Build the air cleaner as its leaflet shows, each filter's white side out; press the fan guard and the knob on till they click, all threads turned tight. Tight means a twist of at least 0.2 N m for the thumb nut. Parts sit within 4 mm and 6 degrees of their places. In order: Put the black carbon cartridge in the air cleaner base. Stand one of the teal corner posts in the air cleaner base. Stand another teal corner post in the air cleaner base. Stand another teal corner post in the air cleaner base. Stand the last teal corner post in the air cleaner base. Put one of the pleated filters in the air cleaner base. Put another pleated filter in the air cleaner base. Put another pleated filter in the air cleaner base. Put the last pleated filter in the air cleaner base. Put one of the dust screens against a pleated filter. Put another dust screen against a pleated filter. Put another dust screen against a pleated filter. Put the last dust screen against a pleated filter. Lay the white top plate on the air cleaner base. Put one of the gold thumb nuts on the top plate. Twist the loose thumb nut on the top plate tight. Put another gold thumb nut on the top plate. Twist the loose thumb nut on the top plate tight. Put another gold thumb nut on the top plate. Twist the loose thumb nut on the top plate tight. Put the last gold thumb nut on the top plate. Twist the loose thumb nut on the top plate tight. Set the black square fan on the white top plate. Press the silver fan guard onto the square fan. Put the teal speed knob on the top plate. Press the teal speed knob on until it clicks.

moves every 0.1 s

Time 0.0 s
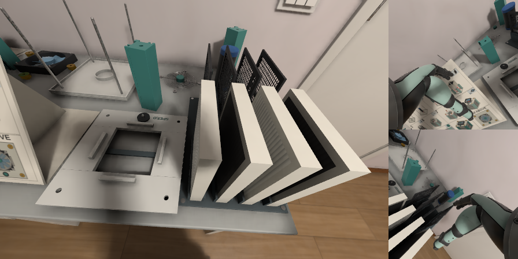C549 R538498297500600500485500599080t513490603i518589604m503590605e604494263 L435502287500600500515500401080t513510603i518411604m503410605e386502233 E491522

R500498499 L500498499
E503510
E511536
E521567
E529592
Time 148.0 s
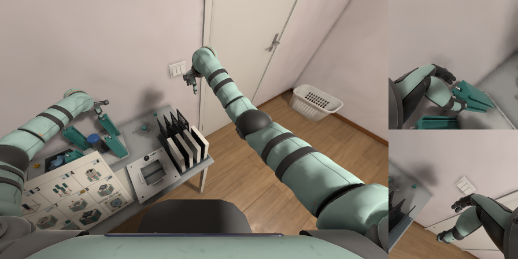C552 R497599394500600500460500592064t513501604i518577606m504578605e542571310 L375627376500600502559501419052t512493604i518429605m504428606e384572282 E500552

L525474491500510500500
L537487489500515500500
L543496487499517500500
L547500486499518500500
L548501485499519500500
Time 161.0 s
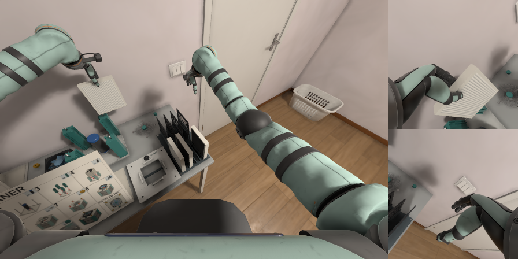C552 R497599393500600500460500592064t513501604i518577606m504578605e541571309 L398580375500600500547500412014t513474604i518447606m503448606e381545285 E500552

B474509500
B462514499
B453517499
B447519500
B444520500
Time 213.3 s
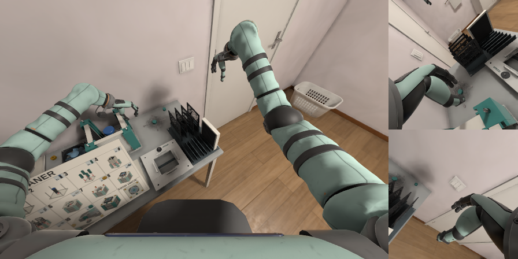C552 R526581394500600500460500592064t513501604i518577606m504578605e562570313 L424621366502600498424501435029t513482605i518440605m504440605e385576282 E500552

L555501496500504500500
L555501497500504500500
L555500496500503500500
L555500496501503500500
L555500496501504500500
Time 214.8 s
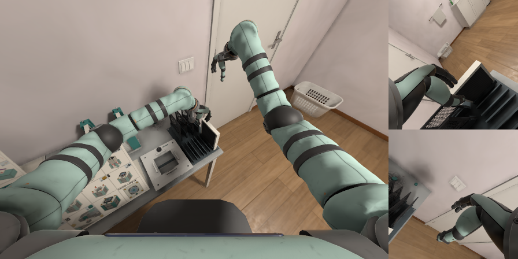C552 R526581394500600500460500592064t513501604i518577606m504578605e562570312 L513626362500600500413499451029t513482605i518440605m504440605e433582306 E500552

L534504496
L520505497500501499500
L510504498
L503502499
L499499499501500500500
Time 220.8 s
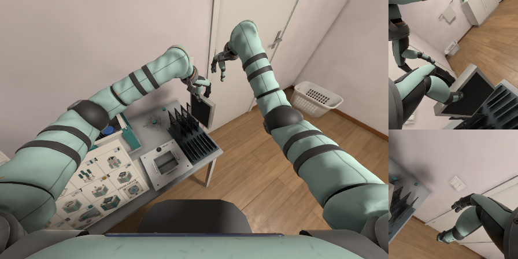C552 R526581394500600500460500592064t513501604i518577606m504578605e561570312 L508591363500600500419500442014t514474604i517447605m503448605e428565312 E500552

L446495504500484500500
L445497504500484500500
L446497504499483500500
L446497504499483501500
L446498504500484501500
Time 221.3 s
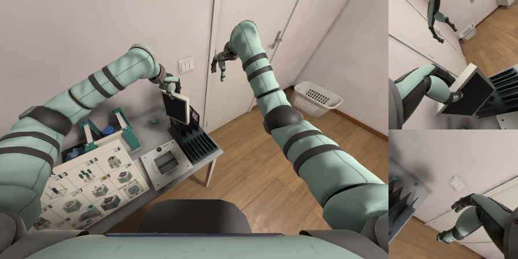C552 R526581394500600500460500592064t513501604i518577606m504578605e562570312 L479589366501600500441500419014t514474604i517447605m503448605e407563305 E500552

L446498504500484500500
L446497505500483500500
L447496504499483501500
L447496504499484501500
L447496504500484501500
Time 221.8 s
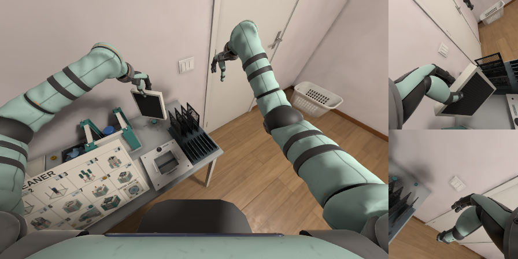C552 R526581394500600500460500592064t513501604i518577606m504578605e562570312 L449588369501600500469500405014t514474604i517447605m503448605e391560295 E500552

L448497504500483501500
L448496504500483500500
L447496504500483500500
L447496504500484501500
L448496504500484501500
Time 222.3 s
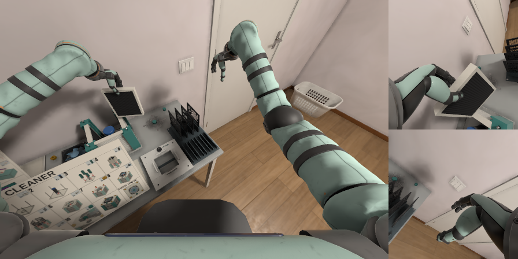C552 R526581394500600500460500592064t513501604i518577606m504578605e562570312 L419587372501600500501500400014t514474604i517447605m503448605e381556285 E500552

L448496504500483501500
L448496504500483501500
L447496504501483501500
L449497504501484501500
L452498503500485501500
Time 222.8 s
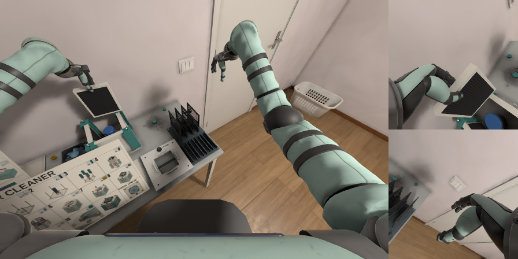C552 R526581394500600500460500592064t513501604i518577606m504578605e562570312 L386586375501600500534500406014t514474604i517447605m503448605e378553281 E500552

L457501503500486500500
L468505503500490501500
L480507501501493501500
L491506500
L499503499500499501500
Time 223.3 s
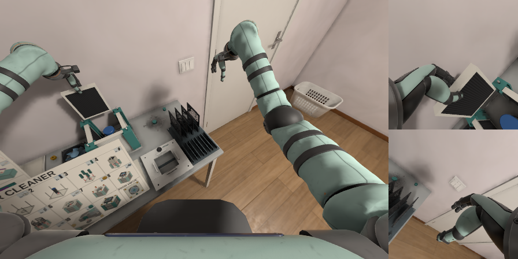C552 R526581394500600500460500592064t513501604i518577606m504578605e562570312 L373590376501600500548500412014t514474604i517447605m503448605e378554281 E500552

L502501499
hold
hold
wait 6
L503497498
hold
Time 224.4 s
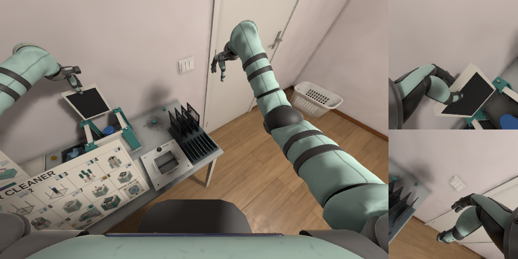C552 R526581394500600500460500592064t513501604i518577606m504578605e562570312 L373590376501600500548500412014t514474604i517447605m503448605e378554281 E500552

hold
L502499498
L502501498501501499500
L501504498501502499500
L501505498501502499500
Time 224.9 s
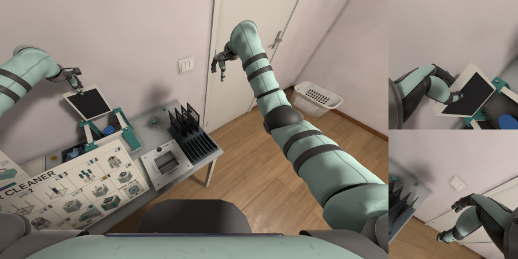C552 R526581394500600500460500592064t513501604i518577606m504578605e562570312 L374591376501600501547500412014t514474604i517447605m503448605e378555280 E500552

L502504499501502499500
L502502499
hold
hold
L501498498
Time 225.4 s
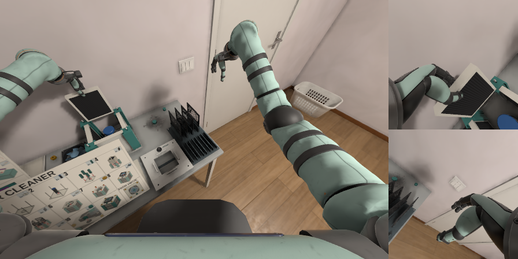C552 R526581394500600500460500592064t513501604i518577606m504578605e562570312 L374594376502600501545500411014t514474604i517447605m503448605e378556280 E500552

hold
hold
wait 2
L501499499
L501500499
L501502499
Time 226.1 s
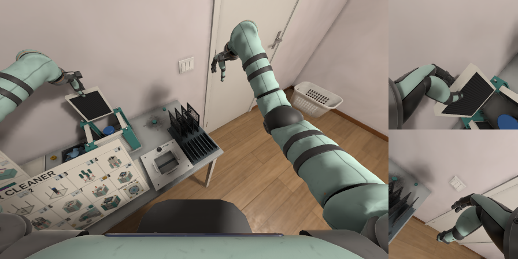C552 R526581394500600500460500592064t513501604i518577606m504578605e562570312 L374594376502600501545500411014t514474604i517447605m503448605e378556280 E500552

L501503499
L501503499
L501503499
L501502499
hold
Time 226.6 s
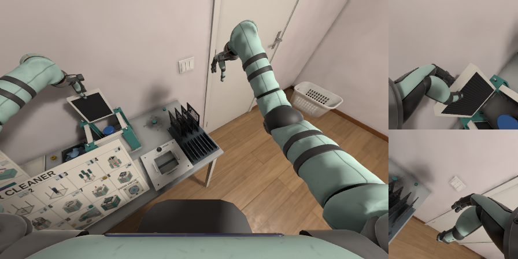C552 R526581394500600500460500592064t513501604i518577606m504578605e562570312 L373597376502600501545500411014t514474604i517447605m503448605e378557280 E500552

hold
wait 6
L502500498
L501503498
L501507498
L501512498
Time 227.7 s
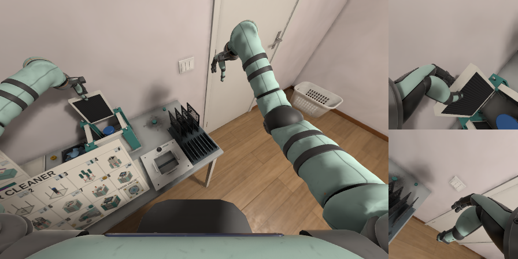C552 R526581394500600500460500592064t513501604i518577606m504578605e562570312 L374600376502600501545500411014t514474604i517447605m503448605e378558280 E500552

L501519499501500499500
L501524499
L501529498
L502533498
L501535498
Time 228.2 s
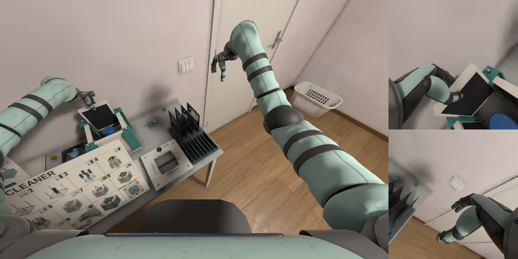C552 R526581394500600500460500592064t513501604i518577606m504578605e562570312 L374617376504600502545500411014t514474604i517447605m503448605e379565280 E500552

L501534499
L501533499
L502529498
L501522498
L501515499
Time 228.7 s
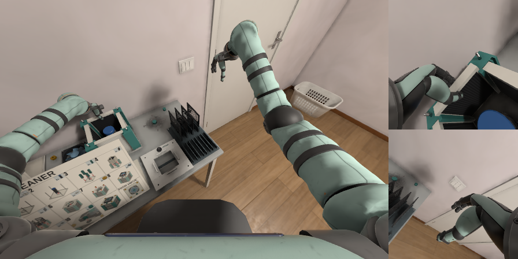C552 R526581394500600500460500592064t513501604i518577606m504578605e562570312 L373633376504600502545500411014t514474604i517447605m503448605e383574281 E500552

L502508499
L501503498
hold
hold
hold
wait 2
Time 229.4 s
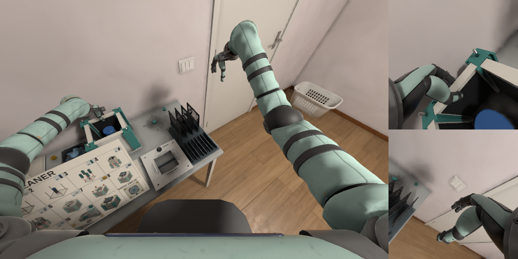C552 R526581394500600500460500592064t513501604i518577606m504578605e562570313 L373635376503600502545500411016t514475605i517446605m503447605e384575281 E500552

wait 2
Lt501488497i500508498m500504499
Lt500499500i500501500m500501500
Lt500501500i500499500m500499500
Lt500501500i500498500m500498500
Lt500501500i500498500m500498500
Lt500502500i500498500m500497500
Lt500507500i500494500m500494500
Lt499506500i500495500
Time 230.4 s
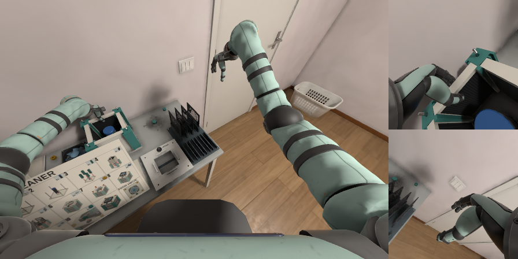C552 R526581394500600500460500592064t513501604i518577606m504578605e562570312 L373636376503600502545500411024t514479605i517442606m503443605e384575281 E500552

Lm501496500
hold
Li501500500
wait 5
L501494499
L501489499
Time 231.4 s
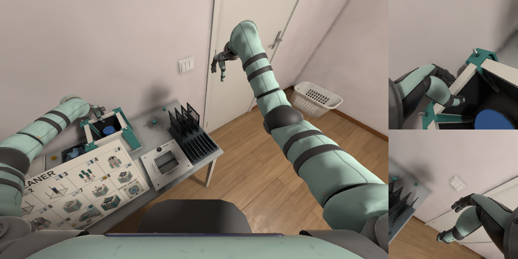C552 R526581394500600500460500592064t513501604i518577606m504578605e562570312 L373635376503600502545500411031t513483605i518439606m504439605e384575281 E500552

L504482499500501501500
L508475498500502501500
L515474498500506500500
L524479499500511500500
L533487499501514500500
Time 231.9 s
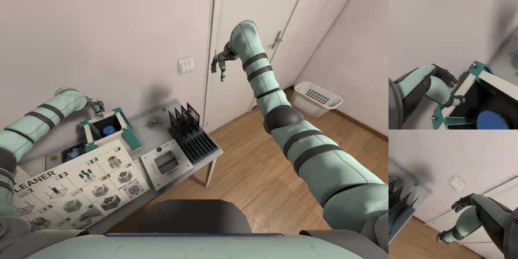C552 R526581394500600500460500592064t513501604i518577606m504578605e562570313 L380625376503600502536501407031t513483605i518439606m504439605e381571280 E500552

L539494499501517500500
L542498499501518500500
L542499499501519500500
L542499499501519500500
L543499499501519500500
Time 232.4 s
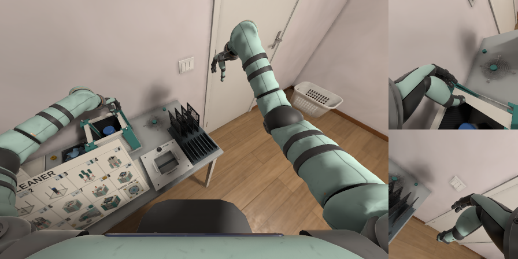C552 R526581394500600500460500592064t513501604i518577606m504578605e562570312 L402624376502600503503503400031t513483605i518439606m504439605e382572280 E500552

L543499499501519500500
L542499499501518500500
L542500498501518500500
L542500498502519499500
L542499499502519499500
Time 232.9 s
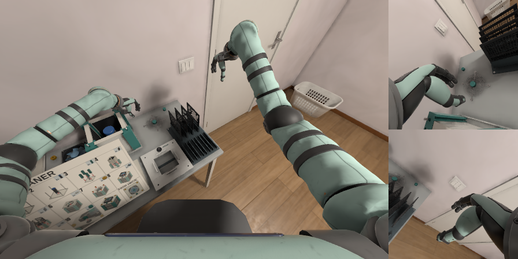C552 R526581394500600500460500592064t513501604i518577606m504578605e562570312 L425624376503600505467505406031t513483605i518439606m504439605e387576285 E500552

L542499499501518499500
L542499499501518500500
L542499499501519500500
L542499499501519499500
L542499499501518499500
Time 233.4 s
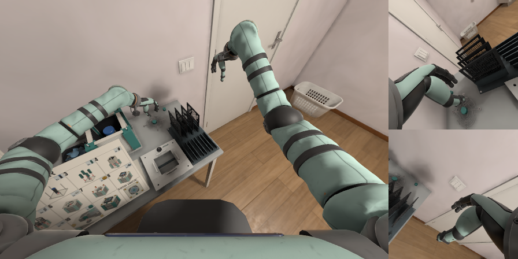C552 R526581394500600500460500592064t513501604i518577606m504578605e562570312 L445625376505600505439507421031t513483605i518439606m504439605e396579292 E500552

L542499498501518499500
L542499498501518499500
L538501499501517499500
L531504499501514499500
L523505499501510500500
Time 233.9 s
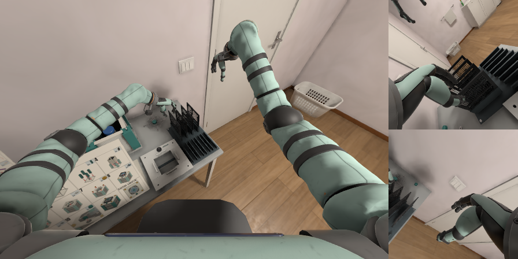C552 R526581394500600500460500592064t513501604i518577606m504578605e562570312 L468626377509600504415510448031t513483605i518439606m504439605e410581300 E500552

L513505498501506500500
L505503498
hold
L500498499500500500500
hold
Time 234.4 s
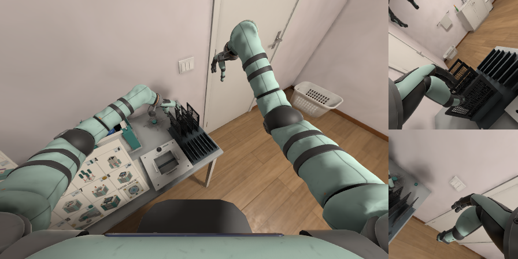C552 R526581394500600500460500592064t513501604i518577606m504578605e562570312 L472629376509599504412510453031t513483605i518439606m504439605e413582301 E500552

hold
hold
hold
L500499498
L499499498
hold
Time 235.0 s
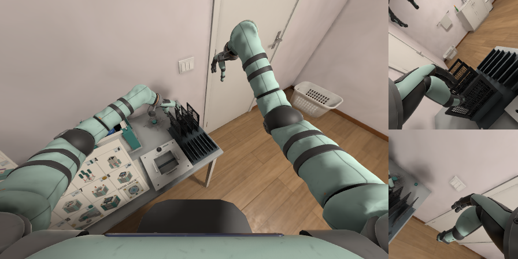C552 R526581394500600500460500592064t513501604i518577606m504578605e562570312 L472629376509599504412510453031t513483605i518439606m504439605e413582301 E500552

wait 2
Lt500494500i500506500m500505500
hold
Lt500494500i500506500m500505500
Lt500496499i500503499m500502499
Lt501489497i499508498m500504499
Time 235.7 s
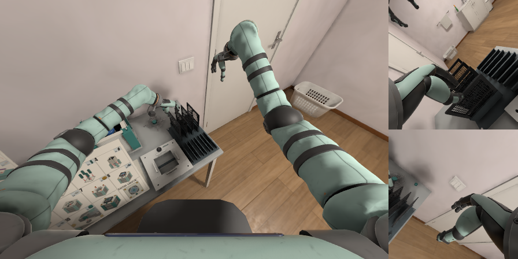C552 R526581394500600500460500592064t513501604i518577606m504578605e562570312 L472629376509599504412510453018t513476605i518445605m504445605e413582301 E500552

Lt500498499i500503499m500501499
Lt500493498i500506499m500503499
Lt499505502i500496501m500499501
hold
hold
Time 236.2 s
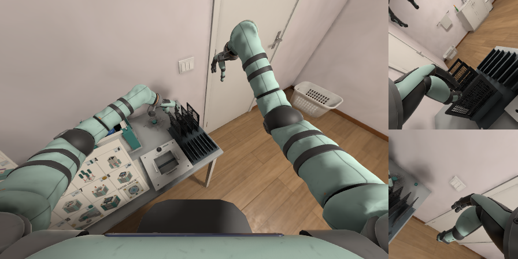C552 R526581394500600500460500592064t513501604i518577606m504578605e562570312 L472629376509599504412510453012t513472604i518449605m504446605e413582301 E500552

Lt500502500
hold
hold
L500502499
L500507500
L500513500
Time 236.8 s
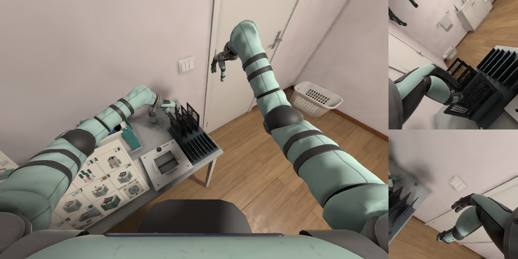C552 R526581394500600500460500592064t513501604i518577606m504578605e562570312 L472630377509599504412510453017t513475604i518446605m504446605e414583301 E500552

L501516499
L500513499
L500508499
hold
hold
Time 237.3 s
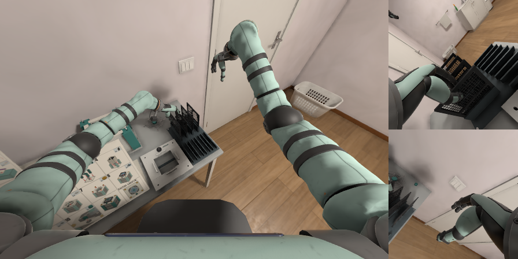C552 R526581394500600500460500592064t513501604i518577606m504578605e562570312 L472637377509599504412510453017t513476604i518446605m504446605e417585300 E500552

hold
L500498499500500501500t500495500i500505500m500505500
hold
Lt500495500i500505500m500506500
Lt500496500i500505500m500506500
Lt500496500i500505500m500506500
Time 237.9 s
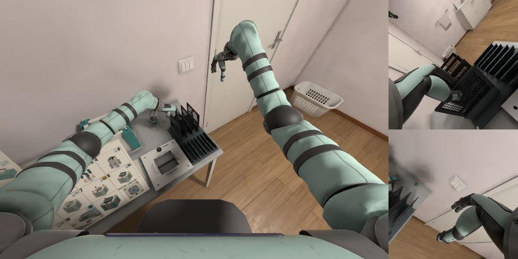C552 R526581394500600500460500592064t513501604i518577606m504578605e562570312 L471637377509600504412509453005t513470604i518452605m504452606e417585300 E500552

Lt500496500i500506500m500506500
Lt500496500i500505500
Lt500496499i500503499m500501499
Lt501489495i499507496m500503497
Lt502481492i499511494m500505496
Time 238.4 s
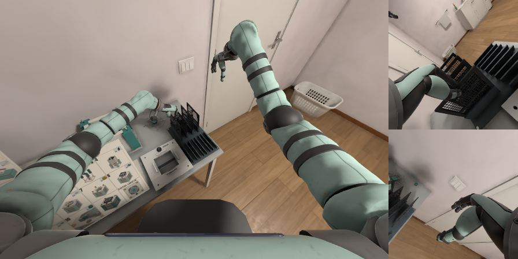C552 R526581394500600500460500592064t513501604i518577606m504578605e562570312 L471637377509600504412509453000t513468605i518456606m504457606e417585300 E500552

Lt502480491i499512493m500506497
Li499512494
hold
hold
Lt504483493i501511496m501506497
hold
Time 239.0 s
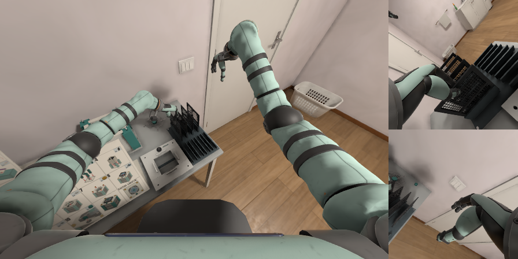C552 R526581394500600500460500592064t513501604i518577606m504578605e562570312 L471637377509600504412509453000t512465604i515456605m503457605e417585300 E500552

hold
Li500511495
hold
hold
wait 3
L501491498
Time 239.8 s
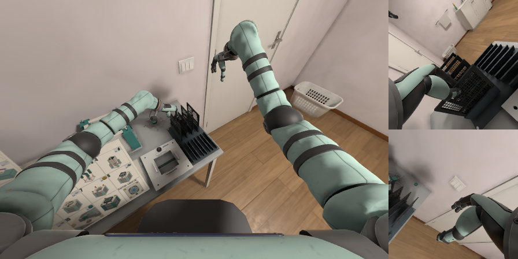C552 R526581394500600500460500592064t513501604i518577606m504578605e562570312 L471637377509600504412509453000t513465604i517456605m504457605e417585300 E500552

L501481498
L500466499
L500454499
L500447498
L501445498e490472508
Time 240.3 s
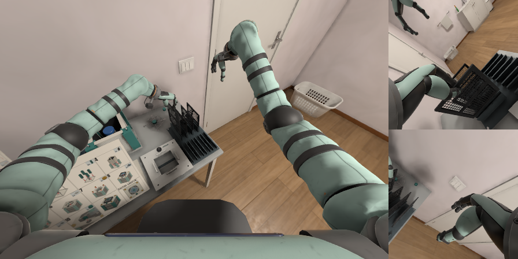C552 R526581394500600500460500592064t513501604i518577606m504578605e562570312 L471615377508600504412509453000t514465604i517456605m504457605e411577302 E500552

L501444499
L500445499
L495451499500498500500
L488459499500495500500
L477474499500490499500
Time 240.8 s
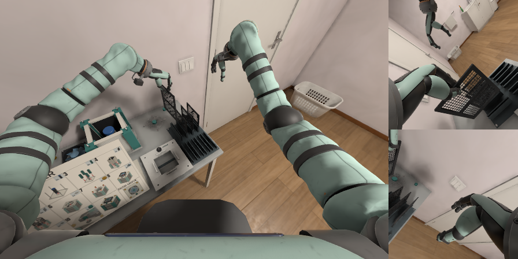C552 R526581394500600500460500592064t513501604i518577606m504578605e562570312 L467590377508600505415510448000t514465604i517456605m504457605e405563305 E500552

L467487499500485499500
L460494499500482500500
L458496499500482500500
L459497500500482500500
L459498500500481500500
